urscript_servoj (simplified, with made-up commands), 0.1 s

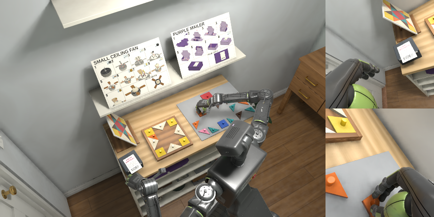R joints 93 73 -108 109 64 -44 37, 490 -334 858, -1 0 -100, 98 18 -1, 11, tips 15 34 125, 24 59 126, 6 61 125, -10 40 66, -21 39 59. L joints 87 100 -43 125 100 -92 28, 309 399 1124, -1 -1 -100, -100 0 1, 96, tips 15 12 123, 21 -106 124, 4 -106 125, -13 -107 122, -28 -104 102. Torso joints 373. Base. Camera -173 638 2400, 46 -41 -79, -72 -70 -5
right: servoj([1.6226, 1.2730, -1.8859, 1.8941, 1.1182, -0.7674, 0.6529])
right: rq_move(226)
right: set_thumb([0.015, 0.034, 0.125])
right: set_index([0.024, 0.059, 0.126])
right: set_middle([0.006, 0.061, 0.125])
right: set_ring([-0.010, 0.040, 0.066])
right: set_little([-0.021, 0.039, 0.059])
left: servoj([1.5211, 1.7412, -0.7588, 2.1798, 1.7387, -1.6127, 0.4927])
left: rq_move(0)
left: set_thumb([0.015, 0.012, 0.123])
left: set_index([0.021, -0.106, 0.124])
left: set_middle([0.004, -0.106, 0.125])
left: set_ring([-0.013, -0.107, 0.122])
left: set_little([-0.028, -0.104, 0.102])
set_torso([0.373])
set_base([0.000, 0.000, 0.0000])

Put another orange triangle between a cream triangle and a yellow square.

right: servoj([1.6017, 1.2684, -1.8904, 1.8899, 1.0936, -0.7487, 0.6707])
right: rq_move(255)
right: set_thumb([0.015, 0.040, 0.124])
right: set_index([0.024, 0.051, 0.125])
right: set_middle([0.006, 0.056, 0.125])
right: set_ring([-0.010, 0.041, 0.066])
set_base([0.000, 0.000, 0.0002])
